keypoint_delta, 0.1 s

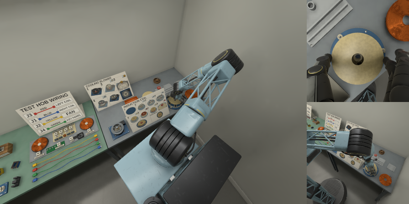R 238 1067 796, 9 95 31, 96 0 -27, 148, tips 0 -87 176, 30 109 169, 0 84 178, -30 108 169. Base. Camera 1132, 0 82 57, 100 0 0

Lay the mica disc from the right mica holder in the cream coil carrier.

R501519501515501496487501504t500503501i500500500m500495502r500501499 B500500500
